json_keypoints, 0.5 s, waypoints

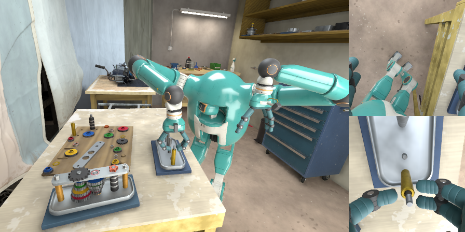R 504 -49 98, -1 7 -100, -61 79 6, 22, tips 0 -20 130, 12 19 130, -12 19 131. L 358 231 218, 0 0 -100, 69 -73 0, 126, tips 0 75 145, 12 -74 147, -12 -74 147. Base. Camera 1106 220 503, -85 -39 -36, -44 89 7
{"right": {"points": [504.6, -57.4, 217.8, 516.8, -66.1, 96.9, 491.1, -32.8, 99.3], "thumb": [0.0, -20.3, 129.8], "index": [11.5, 19.1, 130.5], "middle": [-11.5, 18.9, 131.1]}, "left": {"points": [358.5, 230.1, 337.5, 408.6, 177.5, 217.3, 308.3, 283.8, 217.8], "thumb": [0.0, 75.1, 145.4], "index": [11.5, -74.1, 146.5], "middle": [-11.5, -74.1, 146.5]}, "base": [0.0, 0.0, 0.000]}

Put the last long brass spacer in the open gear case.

{"right": {"points": [507.2, -100.7, 270.2, 519.4, -109.5, 149.3, 493.6, -75.9, 151.7], "thumb": [0.0, -21.0, 129.8], "index": [11.5, 19.2, 130.4], "middle": [-11.5, 19.9, 131.0]}, "left": {"points": [358.3, 230.1, 337.5, 408.4, 177.6, 217.3, 308.1, 283.8, 217.8]}, "base": [0.0, -0.1, 0.000]}
